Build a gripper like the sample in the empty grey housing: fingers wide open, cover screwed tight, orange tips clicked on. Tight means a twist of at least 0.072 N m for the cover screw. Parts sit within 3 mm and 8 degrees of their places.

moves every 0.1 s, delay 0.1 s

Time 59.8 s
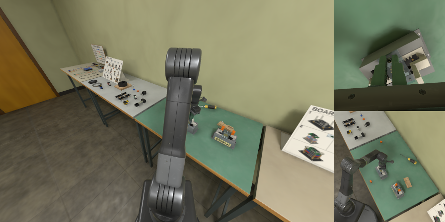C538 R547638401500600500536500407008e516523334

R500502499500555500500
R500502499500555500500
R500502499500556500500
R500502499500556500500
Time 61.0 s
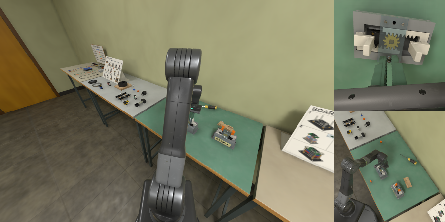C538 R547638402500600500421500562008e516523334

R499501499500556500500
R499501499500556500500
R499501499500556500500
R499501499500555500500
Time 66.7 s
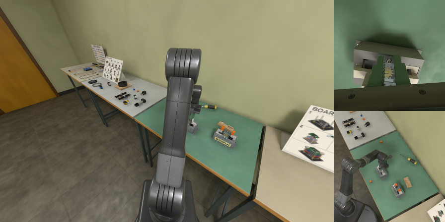C538 R547638401500600500591500459009e516523335

hold
R499499499500504500500
R499499499500524500500
R499499499500544500500
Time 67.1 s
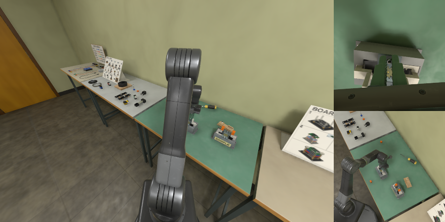C538 R547638401500600500584500445008e516523334

R499499499500553500500
R499499499500555500500
R499499499500555500500
R499499499500555500500
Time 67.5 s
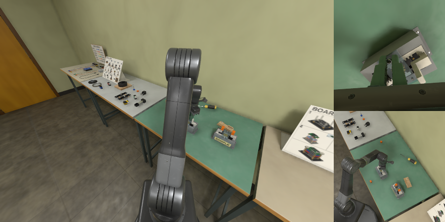C538 R547638401500600500528500404008e516523335

R499499499500555500500
R499499499500555500500
R499499499500556500500
R499499499500556500500
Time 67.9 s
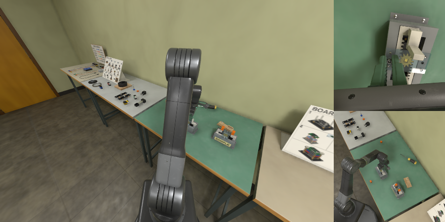C538 R547638401500600500447500415008e516523335

R499499499500555500500
R499499499501555500500
R499499499501555500500
R499499499500555500500
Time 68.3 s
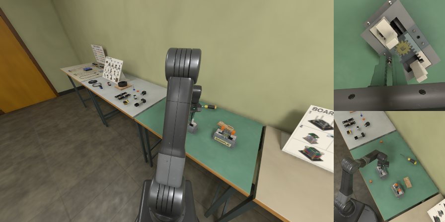C538 R547638401500600500402500483008e516523334

R499499499500555500500
R500499499500555500500
R500499499500556500500
R500499499500556500500
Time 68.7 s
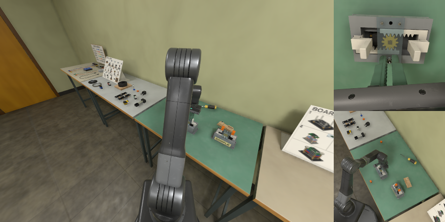C538 R547638401500600500421501561008e516523334

R500499499501555500500
R500499499501555500500
R500499499500555500500
R500499499500555500500
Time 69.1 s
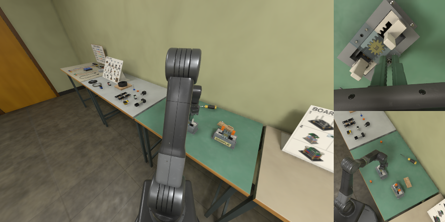C538 R547638401500600500493500600008e516523334

R500499499500555500500
R500499499500555500500
R500499499500555500500
R500499499500556500500
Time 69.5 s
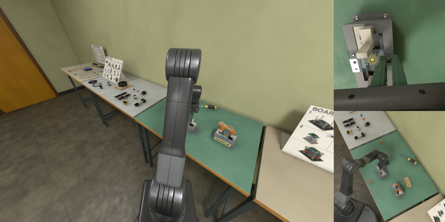C538 R547638401500600500569500572008e516523335

R500499499500556500500
R500499499500551499500
R500499499500532499500
hold
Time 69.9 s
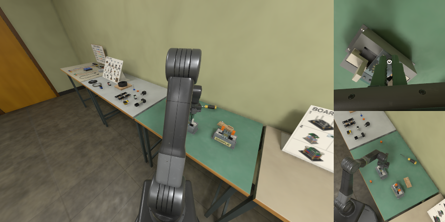C538 R547638401500600500600500503008e516523335

hold
hold
R500499499500500500510
R500499499500500500509
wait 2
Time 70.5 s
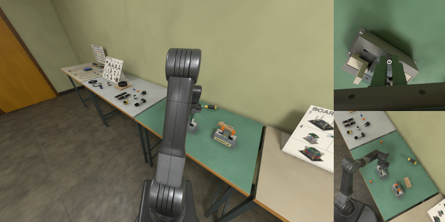C538 R547638401500600500600500499018e516523335

R499499499
hold
R499499499500488500500
R500499499500465500500
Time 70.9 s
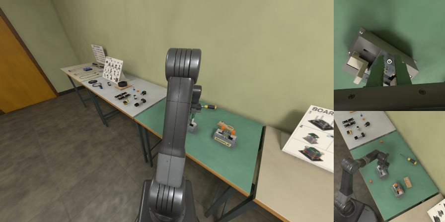C538 R547638401500600500600500502017e516523335

R500499499501450500500
R499499499500446500500
R499499499500445500500
R500500499500444500500
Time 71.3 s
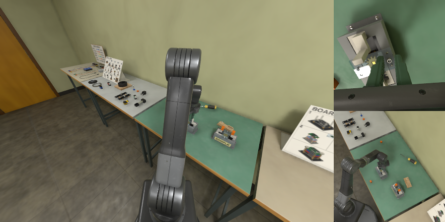C538 R547638401500600500566500576017e516523334

R500500498500445500500
R499499499500445500500
R499499499500445500500
R500499499500445500500
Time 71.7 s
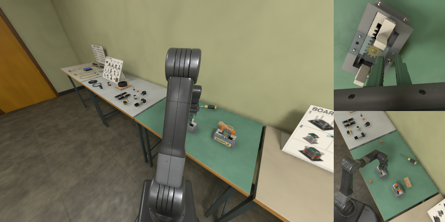C538 R547638401500600500498500600017e516523334

R500499499500445500500
R500499499500444500500
R499500499500444500500
R499500499500445500500
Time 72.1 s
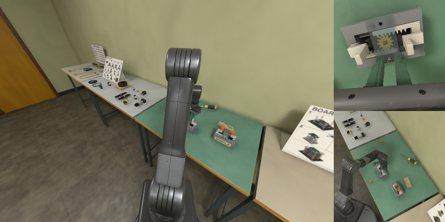C538 R547638401500600500424500565017e516523334

R500499499500445500500
R500499499500445500500
R500499499500445500500
R499499499500445500500
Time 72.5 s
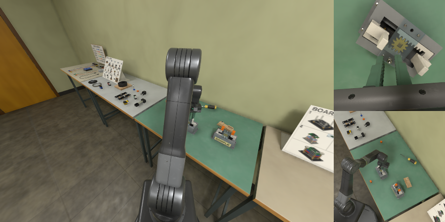C538 R547638401500600500401500488017e516523335

R499499499500445499500
R499499499500445499500
R500499499500445500500
R500499499500444500500
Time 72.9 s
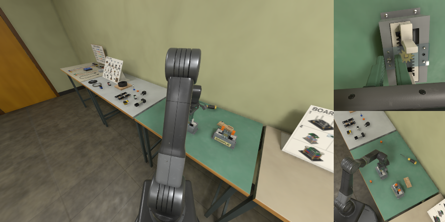C538 R547638401500600500451500413017e516523335

R500500499500444500500
R499499499500445500500
R500499499500445500500
R500499499500445500500
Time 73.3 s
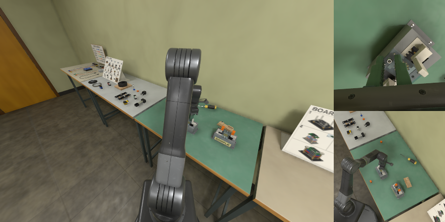C538 R547638401500600500523500403017e516523335

R500500499500445500500
R499500499500445500500
R499499499500457500500
R500499499501479500500
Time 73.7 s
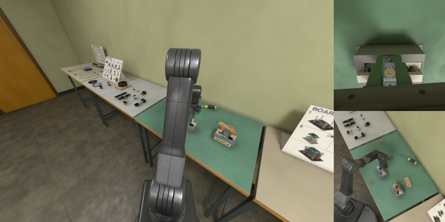C538 R547638401501600500586499450017e516523335

R500499499
hold
R499499499500501500483
hold
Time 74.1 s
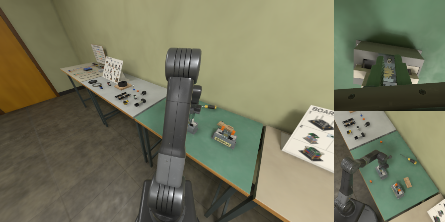C538 R547638401500600500591500459017e516523334

hold
hold
hold
hold
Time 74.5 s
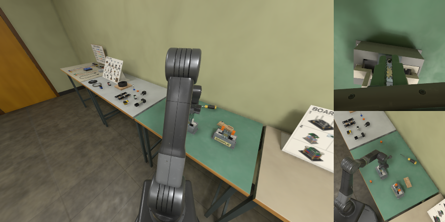C538 R547638401501600500591500458008e516523334

R500499499500512500500
R500499499500534501500
R500499499500550501500
R499499499500555500500
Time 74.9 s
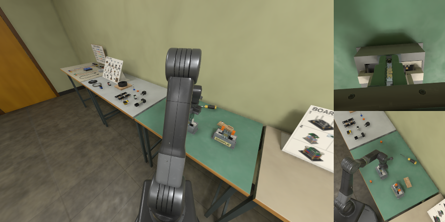C538 R547638401500600500572500431008e516523334

R499499499500555499500
R499499499500555500500
R499499499500555500500
R500499499500555500500
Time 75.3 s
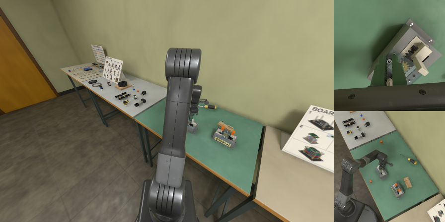C538 R547638401500600500497500400008e516523334

R500499499500555500500
R500499499500556500500
R499499499500556500500
R499499499500555500500
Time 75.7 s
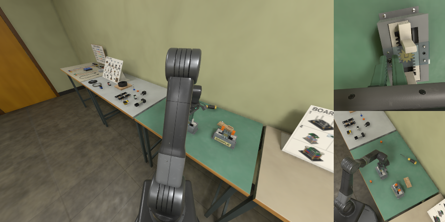C538 R547638401500600500423500436008e516523334

R499499499500555500500
R499499499500555500500
R500499499500555500500
R500499499500555500500
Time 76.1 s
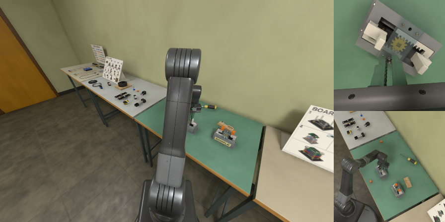C538 R547638401500600500401500514008e516523335

R500499499501555500500
R499499499501556500500
R499499499500556500500
R499499499500555500500
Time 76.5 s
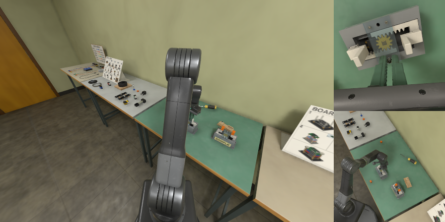C538 R547638401500600500453500588008e516523335

R500499499500555500500
R500499499500555500500
R500499499501555500500
R500499499501555500500
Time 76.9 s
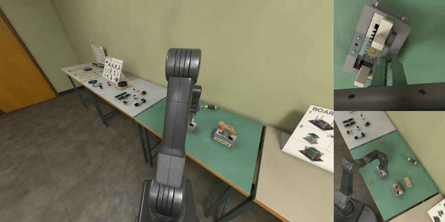C538 R547638401500600500524500597008e516523335

R499499499500555500500
R499499499500555500500
R499499499500556500500
R500499499500556500500
